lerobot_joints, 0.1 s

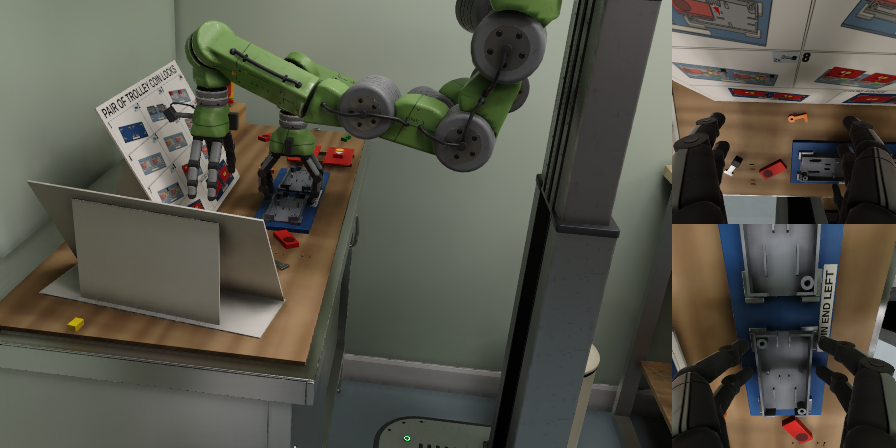R joints -23 -17 76 53 122 145 -34, 461 -33 44, 1 0 -100, -100 0 -1, 77, tips 18 -46 146, 18 47 146, -18 46 146, -18 -46 147. L joints -10 16 71 22 125 141 -135, 591 108 115, 0 0 -100, 0 -100 0, 126, tips 18 74 147, 18 -74 147, -18 -74 147, -18 74 147. Torso joints 746. Base. Camera 236 1383 621, 8 -91 -41, -99 -11 6
{"right_j1.pos": -23.5, "right_j2.pos": -16.8, "right_j3.pos": 76.1, "right_j4.pos": 52.7, "right_j5.pos": 122.1, "right_j6.pos": 145.1, "right_j7.pos": -34.5, "right_grip.pos": 61, "right_thumb_x.pos": 18.5, "right_thumb_y.pos": -46.5, "right_thumb_z.pos": 146.2, "right_index_x.pos": 18.4, "right_index_y.pos": 46.5, "right_index_z.pos": 146.1, "right_middle_x.pos": -18.4, "right_middle_y.pos": 46.1, "right_middle_z.pos": 146.4, "right_ring_x.pos": -18.4, "right_ring_y.pos": -46.1, "right_ring_z.pos": 146.6, "left_j1.pos": -10.0, "left_j2.pos": 16.3, "left_j3.pos": 71.2, "left_j4.pos": 22.1, "left_j5.pos": 124.9, "left_j6.pos": 141.4, "left_j7.pos": -135.0, "left_grip.pos": 100, "left_thumb_x.pos": 18.4, "left_thumb_y.pos": 74.0, "left_thumb_z.pos": 146.6, "left_index_x.pos": 18.4, "left_index_y.pos": -74.1, "left_index_z.pos": 146.5, "left_middle_x.pos": -18.4, "left_middle_y.pos": -74.1, "left_middle_z.pos": 146.5, "left_ring_x.pos": -18.4, "left_ring_y.pos": 74.1, "left_ring_z.pos": 146.5, "t1.pos": 745.9, "forward.pos": 0.0, "left.pos": 0.0, "turn_left.pos": 0.0}

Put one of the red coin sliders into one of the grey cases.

{"right_j1.pos": -23.5, "right_j2.pos": -17.1, "right_j3.pos": 79.5, "right_j4.pos": 50.8, "right_j5.pos": 120.0, "right_j6.pos": 147.8, "right_j7.pos": -36.6, "right_grip.pos": 62, "right_thumb_x.pos": 18.5, "right_thumb_y.pos": -46.7, "right_thumb_z.pos": 146.2, "right_index_x.pos": 18.4, "right_index_y.pos": 46.9, "right_index_z.pos": 146.1, "right_middle_x.pos": -18.4, "right_middle_y.pos": 46.9, "right_middle_z.pos": 146.4, "right_ring_x.pos": -18.4, "right_ring_y.pos": -46.9, "right_ring_z.pos": 146.6, "left_j1.pos": -10.0, "left_j2.pos": 16.3, "left_j3.pos": 71.2, "left_j4.pos": 22.1, "left_j5.pos": 124.9, "left_j6.pos": 141.4, "left_j7.pos": -135.0, "left_grip.pos": 100, "left_thumb_x.pos": 18.4, "left_thumb_y.pos": 74.0, "left_thumb_z.pos": 146.6, "left_index_x.pos": 18.4, "left_index_y.pos": -74.1, "left_index_z.pos": 146.5, "left_middle_x.pos": -18.4, "left_middle_y.pos": -74.1, "left_middle_z.pos": 146.5, "left_ring_x.pos": -18.4, "left_ring_y.pos": 74.1, "left_ring_z.pos": 146.5, "t1.pos": 745.9, "forward.pos": 0.0, "left.pos": 0.0, "turn_left.pos": 0.0}
